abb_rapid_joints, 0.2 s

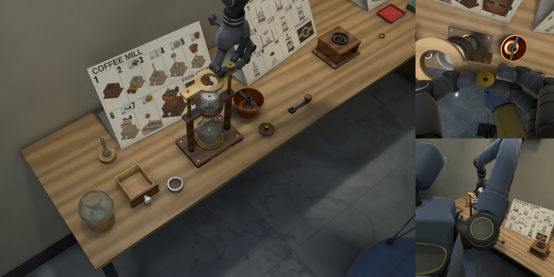R joints 127 17 -147 91 -46 34 -79, 870 -187 1093, 0 0 -100, -52 -85 0, 26, tips 0 -24 159, 15 27 161, -15 22 160. Torso joints 755. Base. Camera 707 772 2059, 14 -58 -81, -97 -24 0
MoveAbsJ [127.0,17.4,-146.5,90.8,-45.5,34.3,-79.3], vmax, fine, tool0;
g_MoveTo 26.2;
Set_thumb [0.0,-24.2,158.6];
Set_index [15.2,27.1,161.2];
Set_middle [-15.2,21.9,159.9];
Set_torso [755.1];
Set_base [0.0,0.0,0.0];

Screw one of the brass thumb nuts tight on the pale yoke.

MoveAbsJ [127.1,17.2,-146.9,90.7,-45.2,34.5,-103.7], vmax, fine, tool0;
g_MoveTo 24.3;
Set_thumb [0.0,-24.7,158.8];
Set_index [15.2,20.8,159.1];
Set_middle [-15.2,23.1,159.2];
Set_base [0.1,-0.1,0.0];
